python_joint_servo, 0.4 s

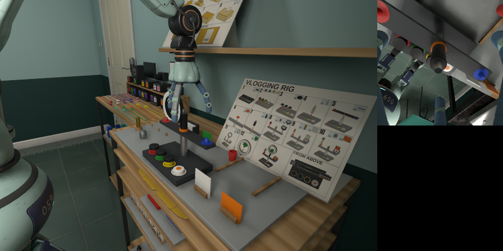R joints -9 18 102 -1 52 78, 465 78 1014, 0 1 -100, 36 -93 -1, 141, tips 0 -79 147, 68 39 147, -68 39 147. Torso joints 279. Base. Camera 281 -512 1195, 30 89 -35, 95 -32 1
arm.servo_j([-0.158, 0.319, 1.772, -0.010, 0.914, 1.361])
arm.gripper.move(0.141)
arm.move_thumb(0.000, -0.079, 0.147)
arm.move_index(0.068, 0.039, 0.147)
arm.move_middle(-0.068, 0.039, 0.147)
torso.move(0.279)
base.move(0.000, 0.000, 0.000)

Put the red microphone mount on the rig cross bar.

arm.servo_j([-0.145, 0.363, 1.686, -0.008, 0.956, 1.347])
arm.gripper.move(0.109)
arm.move_thumb(0.000, -0.065, 0.147)
arm.move_index(0.052, 0.030, 0.147)
arm.move_middle(-0.052, 0.030, 0.147)
